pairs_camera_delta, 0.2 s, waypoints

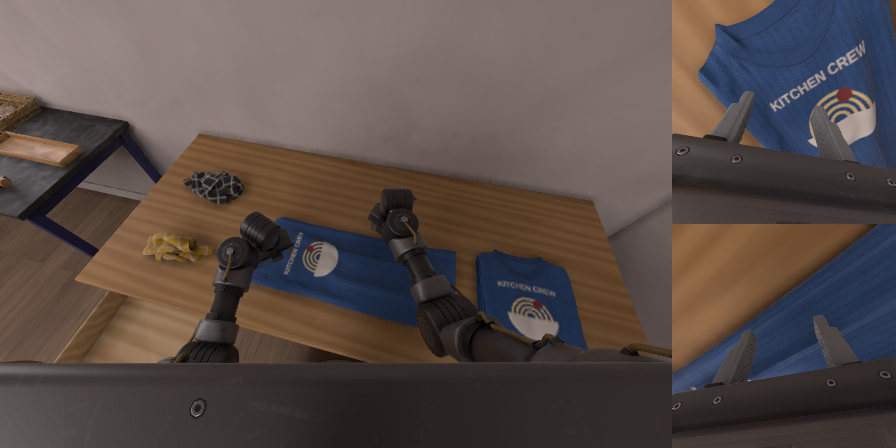R 156 28 863, 0 41 91, 80 55 -25, 64. L -181 98 816, 0 39 92, 87 -45 19, 64. Base. Head 0 56. Camera 1629, 0 -56 -83

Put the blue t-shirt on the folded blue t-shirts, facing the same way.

R: position x=-11 y=+2 z=+3 rotation rx=-0.2 ry=-2.3 rz=-4.3 | L: position x=+41 y=+15 z=-6 rotation rx=-0.5 ry=+4.3 rz=+7.4 | base forward=+0 left=+0 turn_left=+0.0
